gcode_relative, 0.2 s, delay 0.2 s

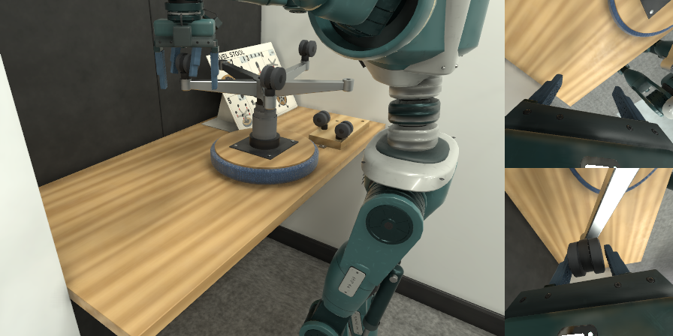R 540 58 295, 2 26 -96, -100 8 0, 56. L 391 220 317, 0 0 -100, -87 -50 0, 93. Base. Camera -108 818 507, 45 -77 -45, -86 -50 1

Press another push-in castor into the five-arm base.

T1 G91 G1 X-0.2 Y-0.7 Z2.5 A0.0 B0.0 C0.0 S62.4
